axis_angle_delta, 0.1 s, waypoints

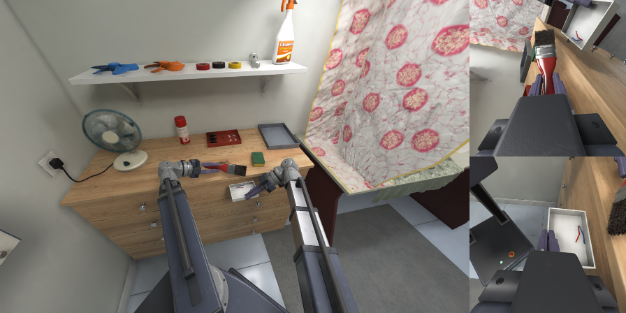R 437 241 825, -56 52 -65, 70 71 -3, 2. L 455 433 897, 81 -48 -34, -47 -18 -86, 22. Camera 31 48 1450, 64 42 -65, 55 -84 0

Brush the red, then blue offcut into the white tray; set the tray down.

right position: 0.0 0.1 0.2; rotation: -0.42 0.56 -0.71 0.6; gripper: 0.0
left position: 0.1 0.0 0.3; rotation: -0.63 -0.77 0.09 0.1; gripper: 0.1
